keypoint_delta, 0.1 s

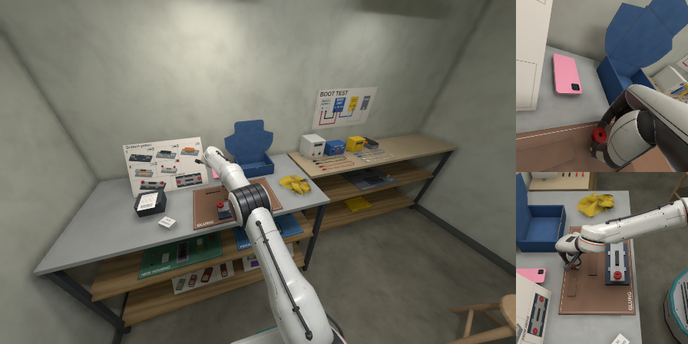R -178 645 837, 0 100 -1, 39 0 92, 14, tips 21 40 177, 22 90 178, 9 62 105, -14 57 93, -30 56 84. Camera 677, 0 55 83, 100 0 0

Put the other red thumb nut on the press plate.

R500499500505500512495500487t501509497i501492498m500499495r500500496l501500496
